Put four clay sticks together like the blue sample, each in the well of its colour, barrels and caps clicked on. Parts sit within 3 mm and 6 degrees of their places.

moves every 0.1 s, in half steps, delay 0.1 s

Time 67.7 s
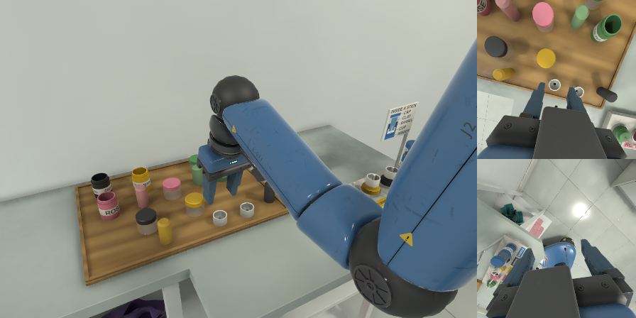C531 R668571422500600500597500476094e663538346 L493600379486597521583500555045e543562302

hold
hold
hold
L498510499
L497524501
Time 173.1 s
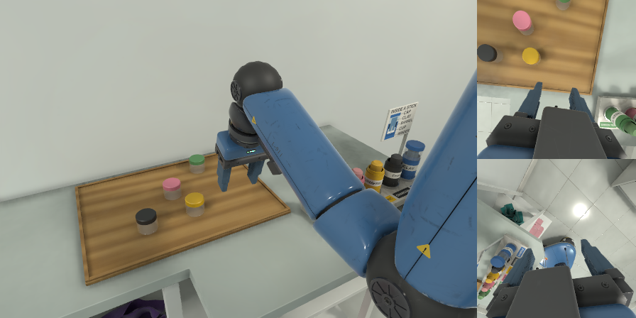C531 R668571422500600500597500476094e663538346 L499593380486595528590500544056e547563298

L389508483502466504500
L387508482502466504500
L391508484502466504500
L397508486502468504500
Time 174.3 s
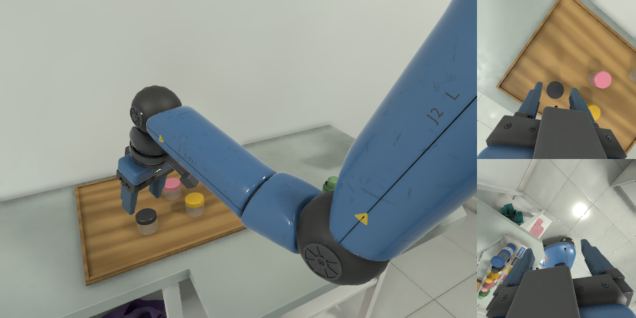C531 R668571422500600500597500476094e663538346 L453600373470593522559500580056e530559308

hold
L500510500
L500524500
L502532501
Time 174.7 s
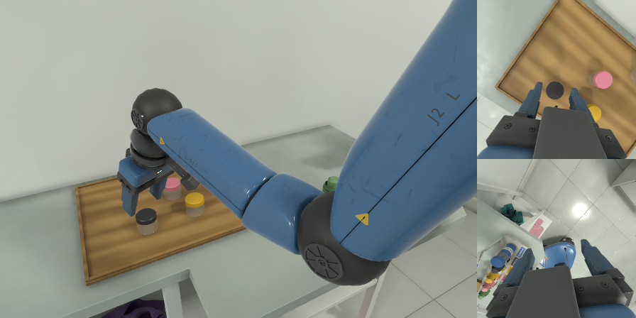C531 R668571422500600500597500476094e663538346 L453603373470593522560500580056e531559308

L502536501
L501538498
L501536498
L500526500
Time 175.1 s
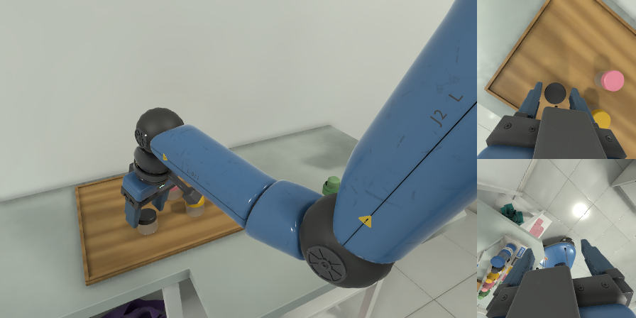C531 R668571422500600500597500476094e663538346 L454610373470593522560500580056e531559308

L500516500
hold
hold
L500500500500500500482
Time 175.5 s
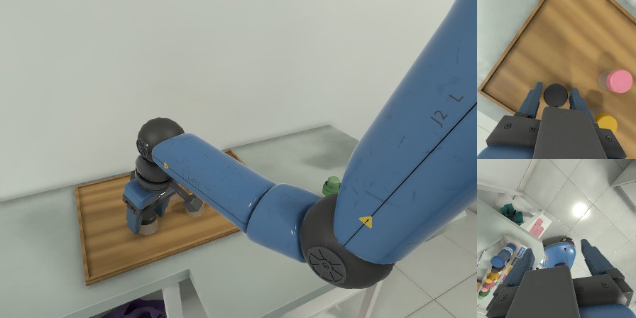C531 R668571422500600500597500476094e663538346 L454613373470593522560500580056e531560308

hold
hold
hold
hold
hold
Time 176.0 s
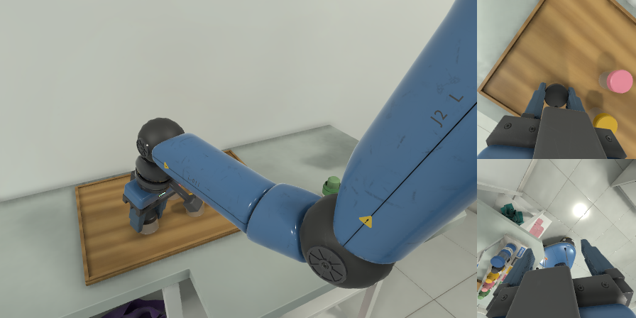C531 R668571422500600500597500476094e663538346 L454613373470593522560500580042e531560308

hold
L500498500500500500495
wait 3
L501490498
L501476498
L504458500
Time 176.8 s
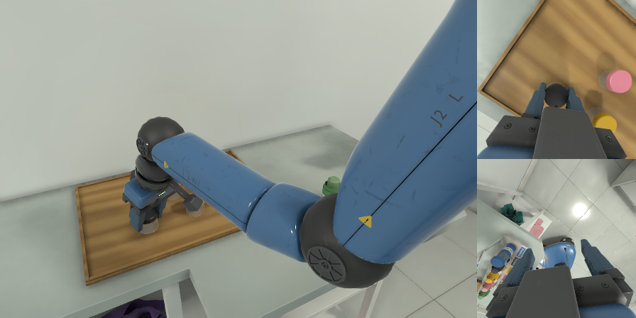C531 R668571422500600500597500476094e663538346 L454612373470593522560500580042e531560308

L514442504500504500500
L536440510500508500500
L560448517500512500500
L579464523500516500500
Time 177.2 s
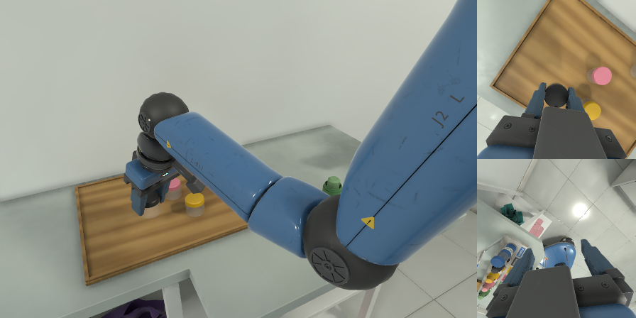C531 R668571422500600500597500476094e663538346 L459600375471593523563500578042e534560307

L591478526498520499500
L599484528499522497500
L606488530501522498500
L606488530500522500500
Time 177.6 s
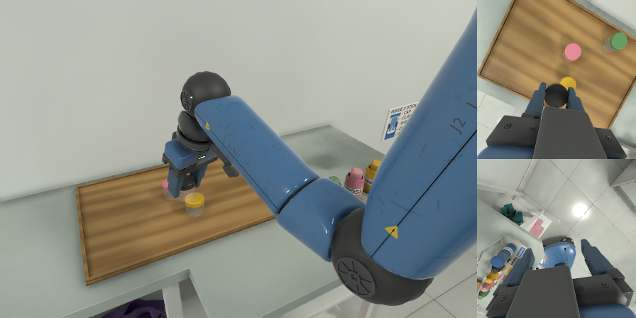C531 R668571422500600500597500476094e663538346 L480595381475593527574500568042e542562303

L606488530500522500500
L607486531501522498500
L608488529501524498500
L607488531501524498500
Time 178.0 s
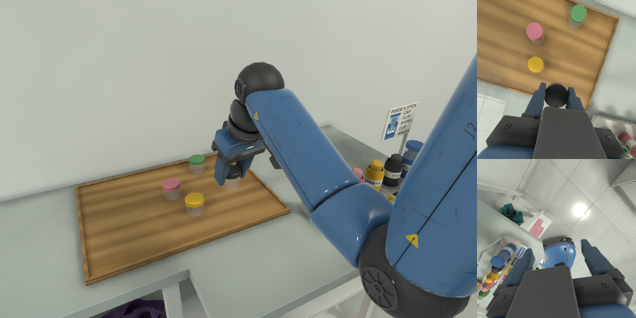C531 R668571422500600500597500476094e663538346 L501592386479593530583501556042e546563300

L607488531501522498500
L607486531500522500500
L607488531498524499500
L609488532499524497500
